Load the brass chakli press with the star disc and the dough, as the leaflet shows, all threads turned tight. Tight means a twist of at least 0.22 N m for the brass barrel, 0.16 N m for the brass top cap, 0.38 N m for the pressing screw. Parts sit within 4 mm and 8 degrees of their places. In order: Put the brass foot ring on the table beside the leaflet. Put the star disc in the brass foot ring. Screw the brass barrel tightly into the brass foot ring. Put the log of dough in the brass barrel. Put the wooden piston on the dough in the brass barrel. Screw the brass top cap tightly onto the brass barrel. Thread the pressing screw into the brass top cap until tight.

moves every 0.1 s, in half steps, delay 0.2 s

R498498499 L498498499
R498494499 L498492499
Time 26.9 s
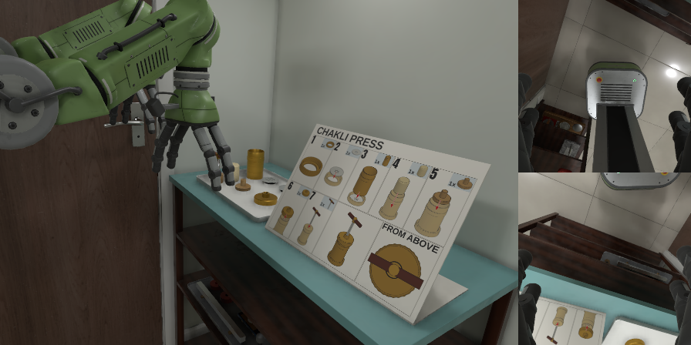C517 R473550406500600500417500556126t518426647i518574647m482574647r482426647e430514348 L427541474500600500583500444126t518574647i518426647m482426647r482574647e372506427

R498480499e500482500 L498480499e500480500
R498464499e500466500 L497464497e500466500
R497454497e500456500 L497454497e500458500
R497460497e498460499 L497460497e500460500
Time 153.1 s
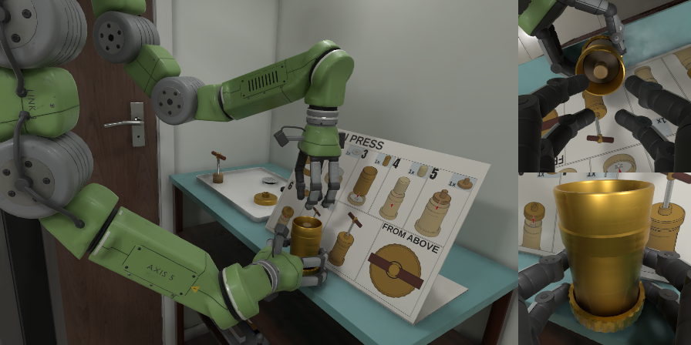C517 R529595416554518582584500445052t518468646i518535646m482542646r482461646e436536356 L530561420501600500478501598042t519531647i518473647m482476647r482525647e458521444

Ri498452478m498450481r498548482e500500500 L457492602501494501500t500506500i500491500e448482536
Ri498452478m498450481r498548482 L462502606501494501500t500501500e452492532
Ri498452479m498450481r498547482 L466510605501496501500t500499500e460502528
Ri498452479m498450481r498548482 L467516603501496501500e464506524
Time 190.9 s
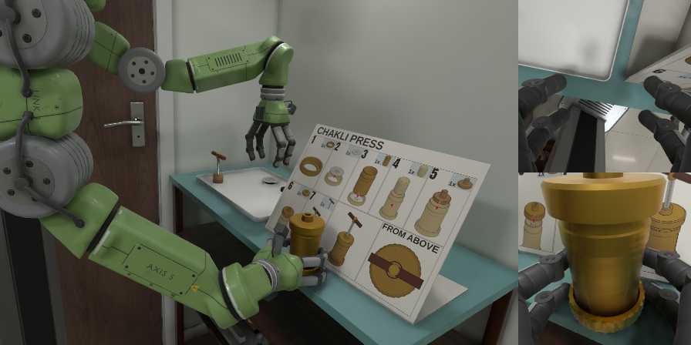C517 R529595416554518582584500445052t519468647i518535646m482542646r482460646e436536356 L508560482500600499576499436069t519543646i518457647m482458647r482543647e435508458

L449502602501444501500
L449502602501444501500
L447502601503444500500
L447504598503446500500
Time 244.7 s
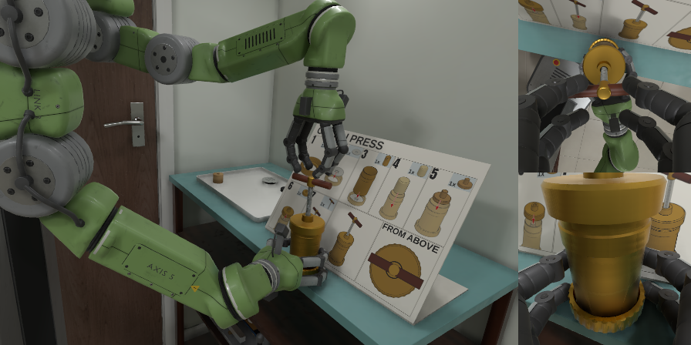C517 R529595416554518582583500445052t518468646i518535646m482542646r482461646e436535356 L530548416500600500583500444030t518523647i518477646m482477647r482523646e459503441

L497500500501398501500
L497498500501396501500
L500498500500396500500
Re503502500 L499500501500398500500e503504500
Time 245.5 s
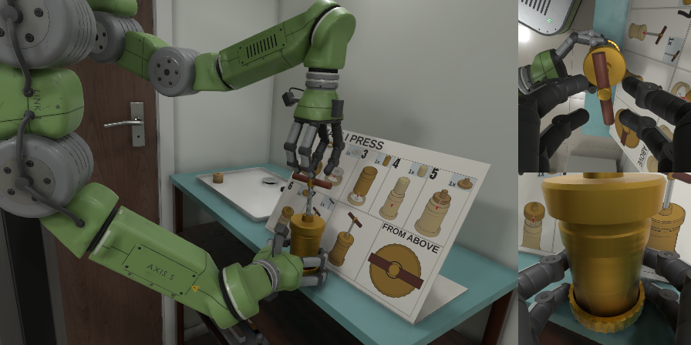C517 R529595416554518582583500445052t518468646i518535646m482542646r482461646e436535356 L529549416500600500569500573030t518523647i518477646m482477647r482523646e460509441

L497516500
hold
hold
hold
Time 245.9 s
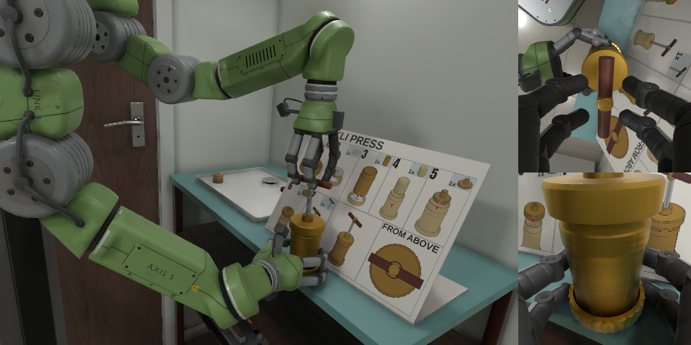C517 R529595416554518582583500445052t518468646i518535646m482542646r482461646e436535356 L529553416499600500564500577030t518523647i518477646m482477647r482523646e459511441

Lt500494500i500505500m500505500r500495500
hold
Lt500494500i500505500m500505500
Lt500494500i500505500m500505500r500495500
Lt500494500i500505500m500505500r500495500
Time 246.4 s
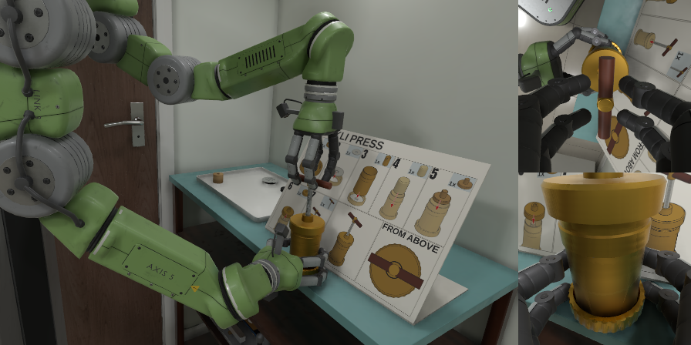C517 R529595416554518582583500445052t518468646i518535646m482542646r482461646e436535356 L529553416500600500564500577021t518518647i518481646m482481647r482519646e459511441

Lt500494500i500505500m500505500r500495500
Lt500500499i500505500m500505500r500495500
Li500502500m500501500r500495500
Lt500492497i500508497m500509497r500492497
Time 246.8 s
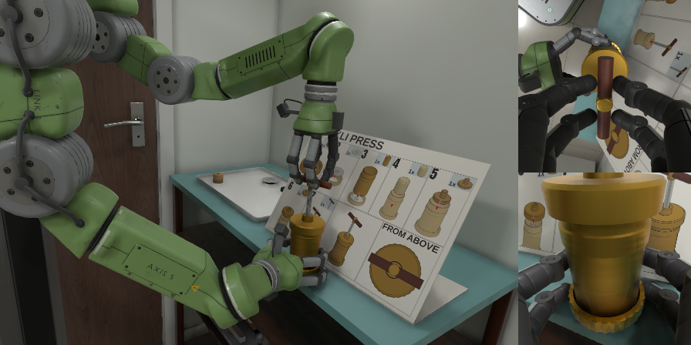C517 R529595416554518582584500445052t518468646i518535646m482542646r482461646e436535356 L529553416500600500564500577011t518513647i518486647m482486647r482514647e460511441

Lt500478491i500524487m500525487r500475487
Lt500469483i500539474m500539474r500461473
Lt501467479i500543469m500543468r500458469
L497498500500508500500t501468480m500543469r500459471
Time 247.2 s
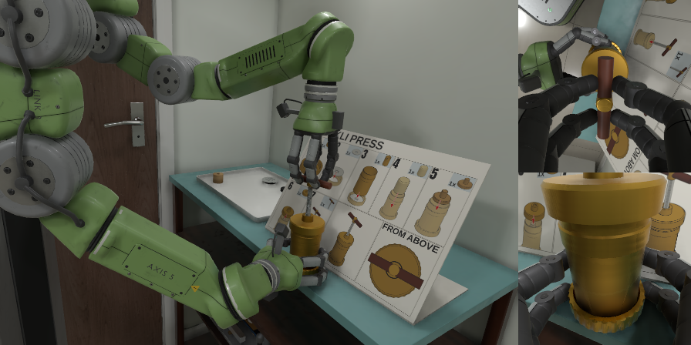C517 R529595416554518582584500445052t518468646i518535646m482542646r482461646e436535356 L529553416500600500564500577007t518511646i518488646m482488646r482511646e459511441

L499498501499522499500t500469480r500460471
L499496501499536499500m500542470
L497496500500544500500t500469481
L497496500500548500500
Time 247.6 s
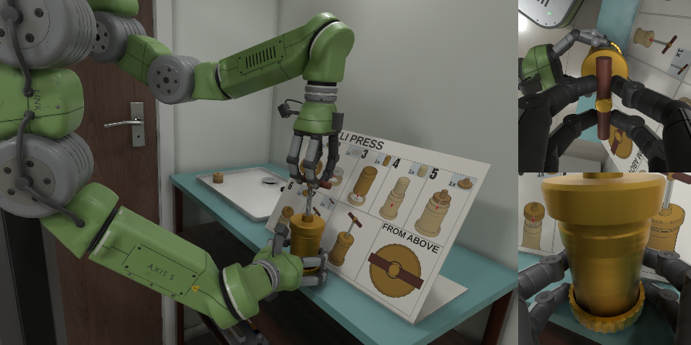C517 R529595416554518582583500445052t518468646i518535646m482542646r482461646e436535356 L530553416500600500572500570006t518510646i518488646m482488646r482511646e459511441

L497498500499548499500
L497498500499548499500
L497496500500548500500
L497496500500548500500
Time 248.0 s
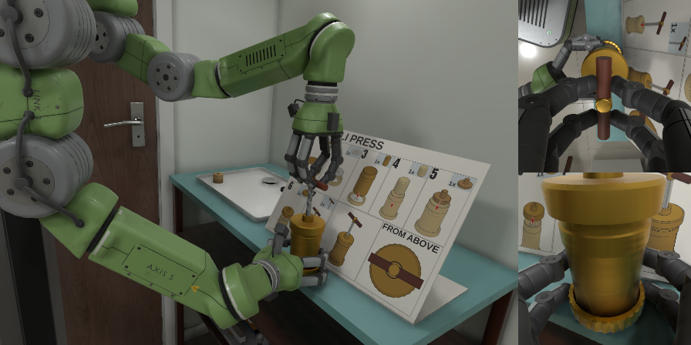C517 R529595416554518582583500445052t518468646i518535646m482542646r482461646e436535356 L530553416500600500591501541006t518510646i518488646m482488646r482511646e459509441

L497496500499546499500
L496496502499536499500
L496496502500520500500
hold
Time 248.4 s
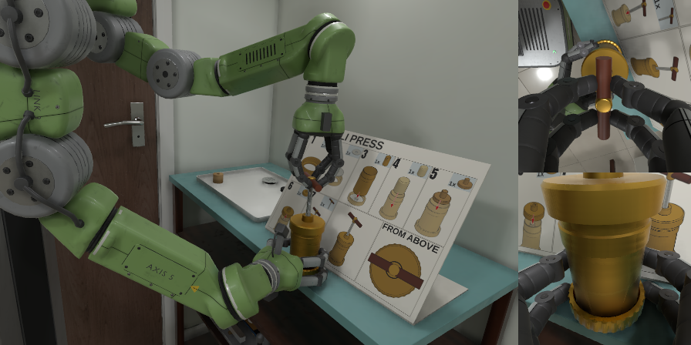C517 R529595416554518582583500445052t518468646i518535646m482542646r482461646e436535356 L530553416499600500600501509006t518510646i518488646m482488646r482511646e459508441

hold
L499496501499506499500
L499498501499516499500
L497496500500530500500
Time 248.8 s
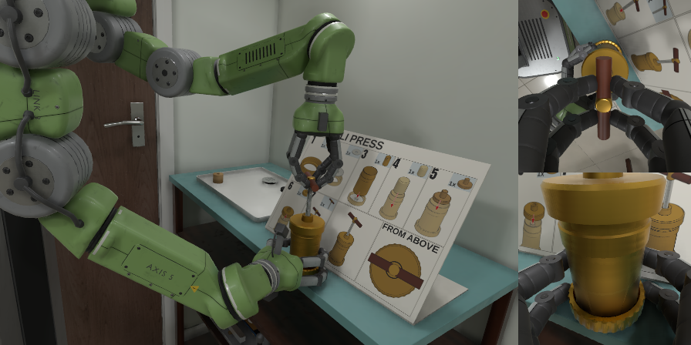C517 R529595416554518582583500445052t518468646i518535646m482542646r482461646e436535356 L529553416499600500600501503006t518510646i518488646m482488646r482511646e459508441

L497496500500542500500
L497496500499548499500
L497496500499548499500
L496496502500548500500
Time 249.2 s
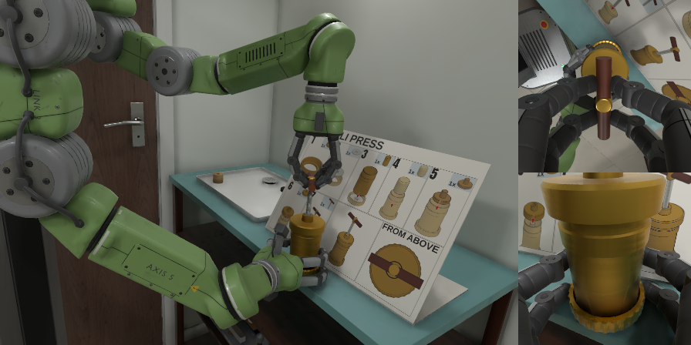C517 R529595416554518582583500445052t518468646i518535646m482542646r482461646e436535356 L530554416499600500598501479006t518510646i518488646m482488646r482511646e458507441

L496496502500548500500
L497498500500548500500
L497498500500544500500
L497496503499528499500
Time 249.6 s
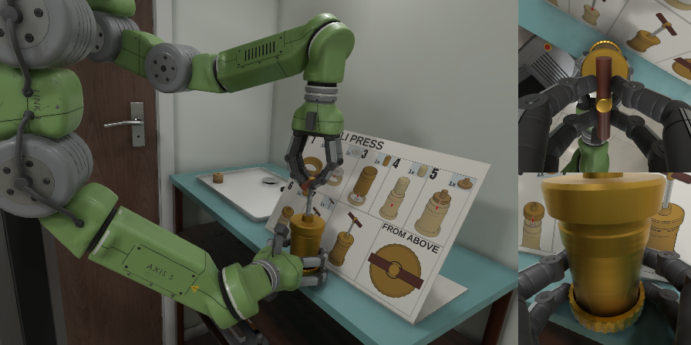C517 R529595416554518582583500445052t518468646i518535646m482542646r482461646e436535356 L530554416500600500585501447006t518510646i518488646m482488646r482511646e458505441

hold
hold
hold
Ri499453480m499450482r499548482 Lt500484492i500525487m500524488r500477488
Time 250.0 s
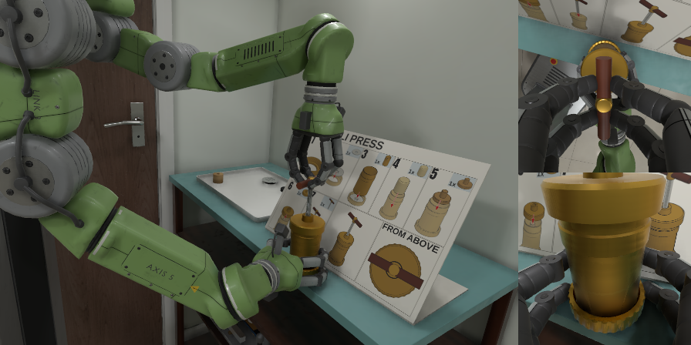C517 R529595416554518582583500445052t518468646i518535646m482542646r482461646e436535356 L529554416500600500575500433006t518510646i518488646m482488646r482511646e458505442

Ri499453480m499450482r499548482 Lt500499500i500501500m500501500r500499500
Ri499453480m499450482r499548482 Lt500501500i500499500m500499500r500501500
Ri499453480m499450482r499548482 L499498501t500501500i500499500m500499500r500501500
Ri499453480m499450482r499548482 Lt500501499i500499499m500499499r500501499
Ri499453480m499450482r499548482 Lt500502499i500498499m500498499r500501499
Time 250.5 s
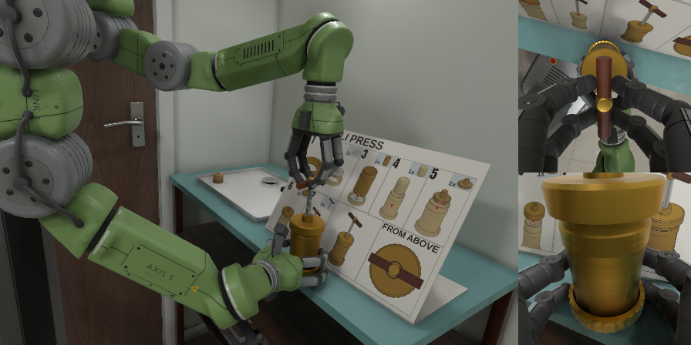C517 R529595416554518582583500445052t518468646i518535646m482542646r482461646e436535356 L530553416500600500575500433012t518513647i518485647m482486647r482514647e458505442

Ri499453480m499450482r499548482 Lt500509500i500492500m500492500r500508500
Ri499453480m499450482r499548482 Lt500509500i500491500m500491500r500509500
Ri499453480m499450482r499548482 Li500494501m500494501r500507501
Ri499453480m499450482r499548482 Lt500503500i500498500m500497500
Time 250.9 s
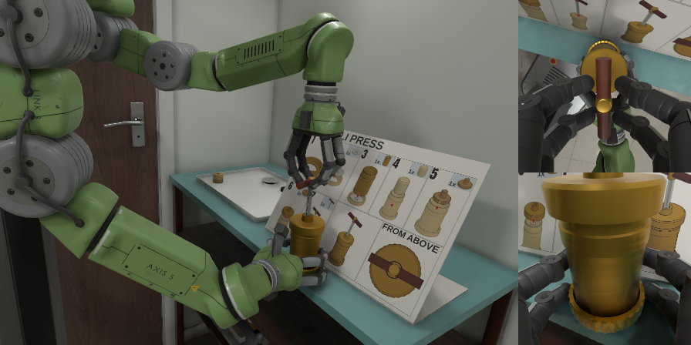C517 R529595416554518582584500445052t518468646i518535646m482542646r482461646e436535356 L530553416500600500575500434025t518520646i518479646m482480646r482520646e458505442

Ri499453480m499450482r499548482 L497490500500494500500
Ri499453480m499450482r499548482 L497476500500482500500
Ri499453480m499450482r499548482 L497470500500458500500
Ri499453480m499450482r499548482 L497476500500428500500
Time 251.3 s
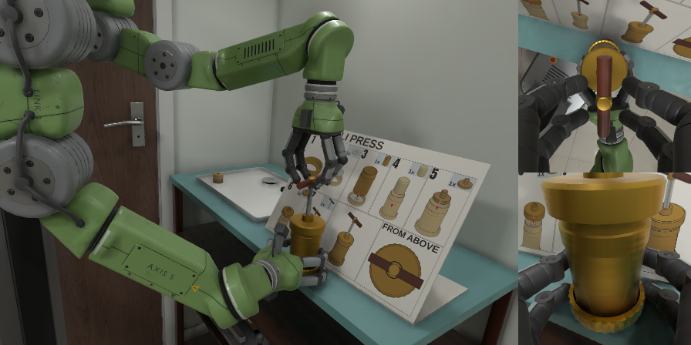C517 R529595416554518582584500445052t518468646i518535646m482542646r482461646e436535356 L530551416500600500578500438030t518523646i518477646m482477646r482523647e458504442

Ri499453480m499450482r499548482 L499484499500408500500
Ri499453480m499450482r499548482 L499492499500400500500
Ri499453480m499450482r499548482 L497498500499396501500
Ri499453480m499450482r499548482 L497500500499396501500
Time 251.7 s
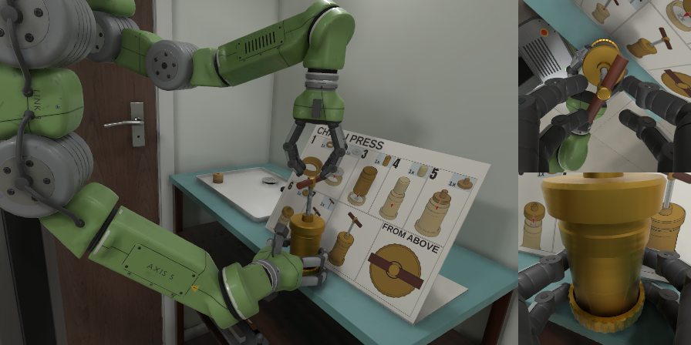C517 R529595416554518582583500445052t518468646i518535646m482542646r482461646e436535356 L530548416500600500600500494030t518523646i518477646m482477646r482523647e459505441

Ri499453480m499450482r499548482 L497500500501398501500
Ri499453480m499450482r499548482e503502500 L497500500501400501500e504502498
Ri499453480m499450482r499548482 L499498499500398500500e501498499
Ri499453480m499450482r499548482 L497498500500398500500e501500499
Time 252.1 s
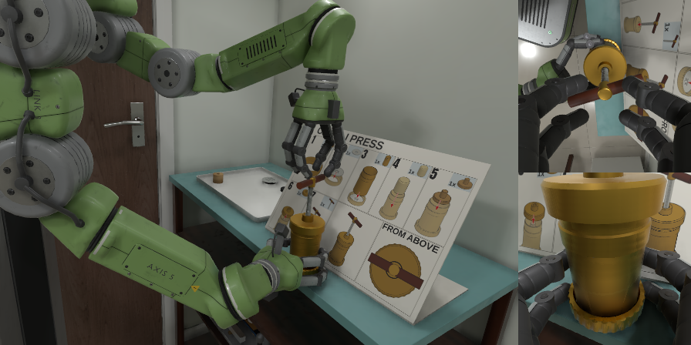C517 R529595416554518582584500445052t518468646i518535646m482542646r482461646e436535356 L530548416500600500577500563030t518523646i518477646m482477646r482523647e460508441

Ri499453480m499450482r499548482 L497498500500398500500e501500499
Ri499453480m499450482r499548482 L499498501500398500500
Ri499453480m499450482r499548482 L499500501500398500500e500500500
Ri499453480m499450482r499548482e500502500 L497500500500398500500e499496501
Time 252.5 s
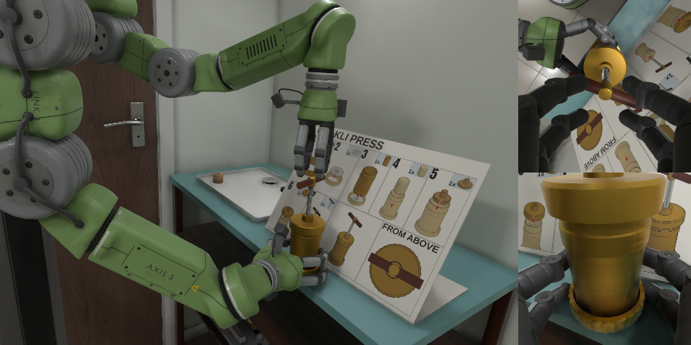C517 R529595416554518582583500445052t518468646i518535646m482542646r482461646e436536356 L529548416500600500514500599030t518523646i518477646m482477646r482523647e460508441

Ri499453480m499450482r499548482 L497498500500398500500
Ri499453480m499450482r499548482 L497500500500398500500e501504499
Ri499453480m499450482r499548482 L500504500501416499500
Ri499453480m499450482r499548482 L497520500500448500500
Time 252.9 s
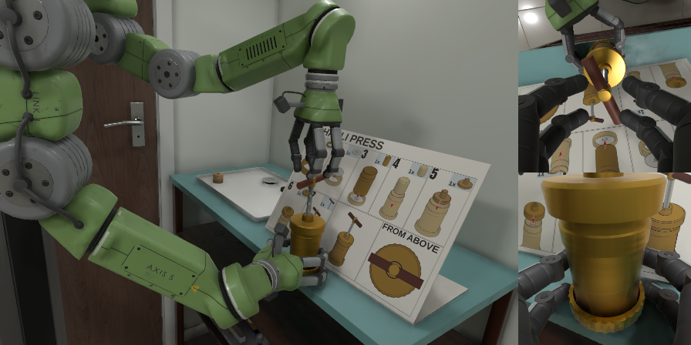C517 R529595416554518582583500445052t518468646i518535646m482542646r482461646e436536356 L530548416500600500443500582030t518523646i518477646m482477646r482523647e460508441

Ri499453480m499450482r499548482 L497526500499476499500
Ri499453480m499450482r499548482 L497522500
Ri499453480m499450482r499548482 L497514500500498500500
Ri499453480m499450482r499548482
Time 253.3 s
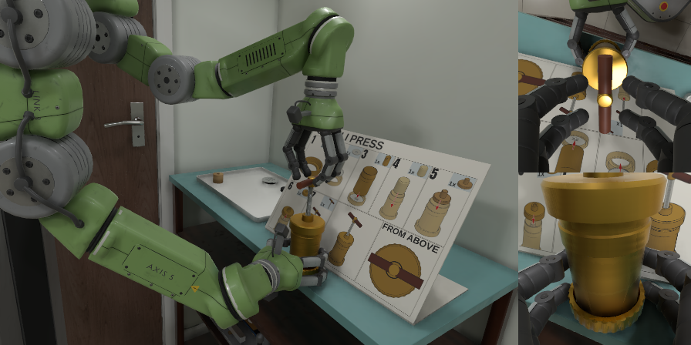C517 R529595416554518582583500445052t518468646i518535646m482542646r482461646e436536356 L529553416500600500425500566030t518523646i518477646m482477646r482523647e460512441

Ri499453480m499450482r499548482
Ri498453480m499450482r499548482 L499500499
Ri498453480m499450482r499548482
Ri498453480m499450482r499548482
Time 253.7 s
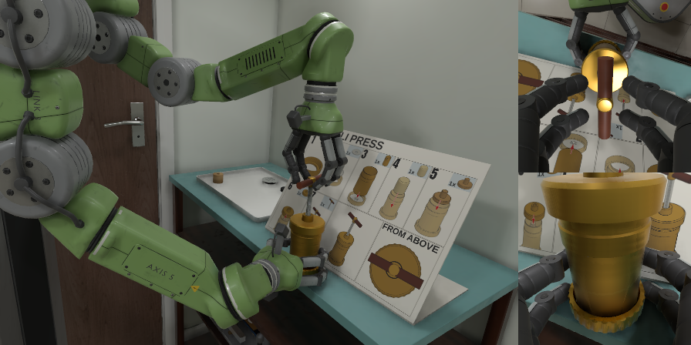C517 R529595416554518582583500445052t518468646i518535646m482542646r482461646e436536356 L530553416500600500424500565030t518523646i518477646m482477646r482523647e460512441

Ri498453480m499450482r499548482 Lt500496500i500504500m500504500r500495500
Ri498453480m498450482r498548482
Ri498453480m498450482r498548482 Lt500496500i500504500m500504500r500495500
Ri498453480m498450482r498548482 Lt500496500i500504500m500504500r500495500
Ri498453480m498450482r498548482 Lt500496500i500504500m500504500r500495500
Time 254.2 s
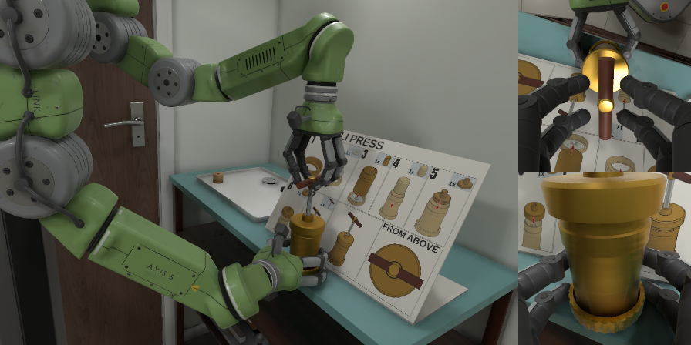C517 R529595416554518582583500445052t518468646i518535646m482542646r482461646e436536356 L530553416500600500424500566023t518519646i518480646m482480646r482519647e460512441

Ri498453480m498450482r498548482 Lt500496500i500504500m500504500r500495500
Ri498453480m498450482r498548482 Lt500496500i500504500m500504500r500494499
Ri498453480m498450482r498548482 Lt500496500i500504500m500504500r500499499
Ri498453480m498450482r498548482 Lt500496500i500504500m500504500
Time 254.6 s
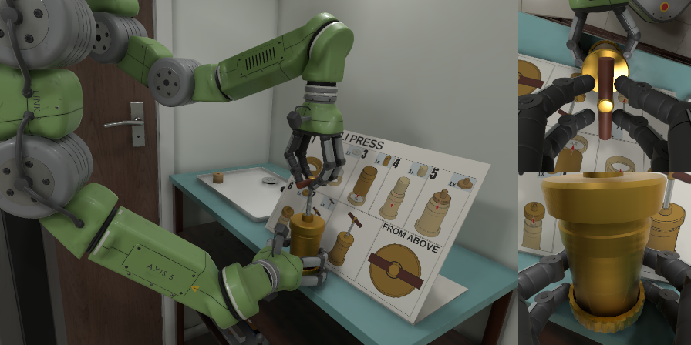C517 R529595416554518582583500445052t518468646i518535646m482542646r482461646e436536356 L529553416500600500424500566014t518515646i518484646m482484646r482515647e460512441

Ri498453480m498450482r498548482 Lt500501500i500500501m500505500
Ri498453480m498450482r498548482 Lt500494498i500508497m500508497r500491497
Ri498453480m498450482r498548482 Lt500481491i500525487m500524487r500473487
Ri498453480m498450482r498548482 Lt500470483i500539474m500537475r500459474
Ri498453480m498450482r498548482 Lt500468480i500542470m500541470r500457469
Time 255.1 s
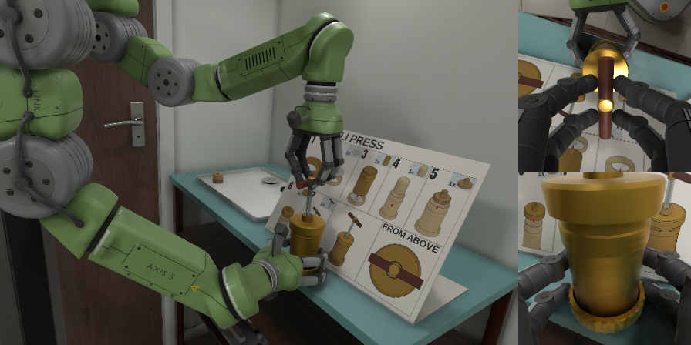C517 R529595416554518582584500445052t518468646i518535646m482542646r482461646e436536356 L529553416500600500425500566009t518513647i518488646m482488646r482514646e460512441

Ri498453480m498450482r498548482 L497496500500508500500r500458470
Ri498453480m498450482r498548482 L497496500500524500500t500470481
Ri498453480m498450482r498548481 L499496501500536500500
Ri498453480m498450482r498548481 L497496500499544499500
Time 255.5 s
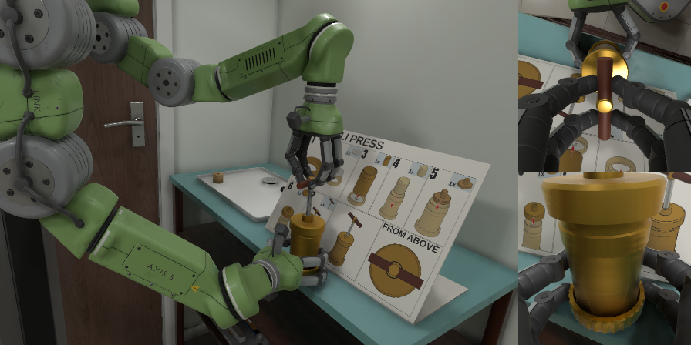C517 R529595416554518582583500445052t518468646i518535646m482542646r482461646e436536356 L529554416500600500427500569007t518511646i518488646m482489646r482512646e460512441

Ri498453480m498450482r498548482 L497496500499546499500
Ri498453480m498450482r498548482 L497496500500548500500
Ri498453480m498450482r498548482 L497496500501548499500
Ri498453480m498450482r498548482e503502500 L497496500501548499500e497484500
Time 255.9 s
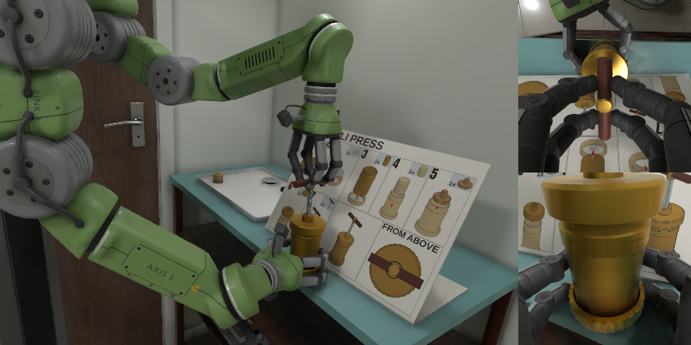C517 R529595416554518582583500445052t518468646i518535646m482542646r482461646e436536356 L529554416500600499452501588007t518511646i518488646m482489646r482512646e459511441

Ri498453480m498450482r498548482 L497496500500548500500
Ri498453480m498450482r498548482 L497496500500548500500
Ri498453480m498450482r498548482 L499496501500536500500
Ri498453480m498450482r498548482 L500496500500518500500
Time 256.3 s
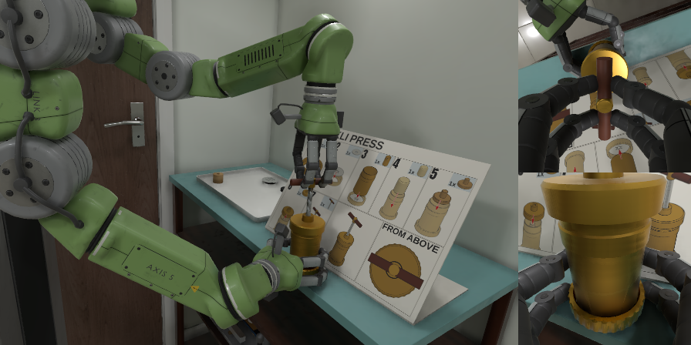C517 R529595416554518582583500445052t518468646i518535646m482542646r482461646e435536356 L529554416500600500486500599007t518511646i518488646m482489646r482512646e458509441

Ri498453481m498450483r498548482 L497496500500506500500
Ri498453481m498450483r498548482 L497496500
Ri498453481m498450483r498548482
Ri498453480m498450482r498548481 L497496500500514500500
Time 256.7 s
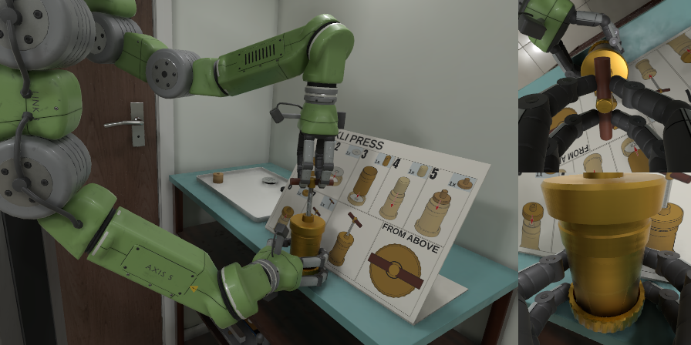C517 R529595416555518582583500444052t518468646i518535646m482542646r482461646e435536356 L529554416500600500497500600006t519510645i518487646m482490645r482512646e458508441

Ri498453480m498450482r498548481 L497496500500536500500
Ri498453481m498450483r498548482 L497496500500554500500
Rt500533487i498453481m498450482r498548482 L499496501500560500500t499474483m500538472
Ri498453481m498450482r498548481 L499496501500550500500t499476484m500536474r500454469
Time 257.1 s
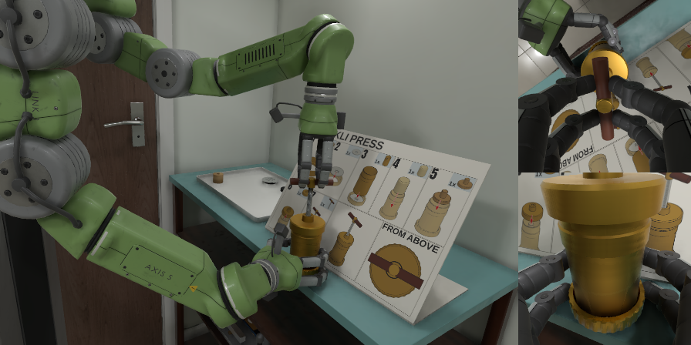C517 R529595416556518581582500443052t518467647i518535646m482542646r482460646e435536356 L529554416500600500512500599007t519508645i518485646m482492645r482515646e458508441

Ri498454482m498451483r498548482 Lt499478486i500547468m500533476r500452468
Ri498454482m498451483r498548482 L499490501500512497500i500548467m500530480r500452466
Ri498454481m498451482r498548481 Lt498481489i500548466m500528481r500452466
Ri498454481m498450482r498548481
